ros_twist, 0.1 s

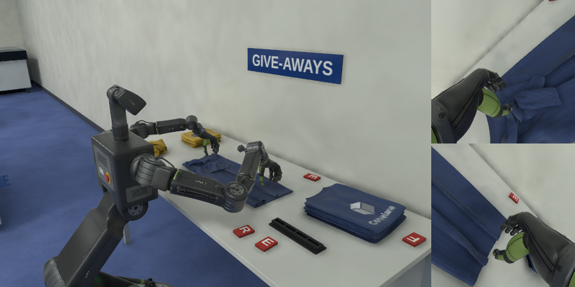R 600 -247 99, 1 0 -100, 98 17 1, 50, tips 15 14 124, 21 79 125, 4 80 125, -13 80 122, -28 82 109. L 620 245 92, 1 -1 -100, -100 8 -1, 44, tips 15 -18 124, 21 -77 125, 4 -78 125, -13 -78 122, -28 -79 109. Base. Camera -435 -1341 828, 53 78 -34, 82 -58 -3

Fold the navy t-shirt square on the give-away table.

right_twist: {linear: {x: 0.004, y: -0.002, z: -0.003}, angular: {x: 0.00, y: 0.00, z: 0.00}}
right_gripper: {position: 0.051}
right_thumb: {thumb_x: 0.000, thumb_y: 0.000, thumb_z: 0.000}
right_index: {index_x: 0.000, index_y: 0.000, index_z: 0.000}
right_middle: {middle_x: 0.000, middle_y: 0.000, middle_z: 0.000}
right_ring: {ring_x: 0.000, ring_y: 0.000, ring_z: 0.000}
right_little: {little_x: 0.000, little_y: 0.000, little_z: 0.000}
left_twist: {linear: {x: -0.079, y: 0.018, z: -0.038}, angular: {x: 0.00, y: -0.01, z: 0.16}}
left_gripper: {position: 0.045}
left_thumb: {thumb_x: 0.000, thumb_y: 0.000, thumb_z: 0.000}
left_index: {index_x: 0.000, index_y: 0.000, index_z: 0.000}
left_middle: {middle_x: 0.000, middle_y: 0.000, middle_z: 0.000}
left_ring: {ring_x: 0.000, ring_y: 0.000, ring_z: 0.000}
left_little: {little_x: 0.000, little_y: 0.000, little_z: 0.000}
cmd_vel: {linear: {x: 0.000, y: 0.000}, angular: {z: 0.00}}
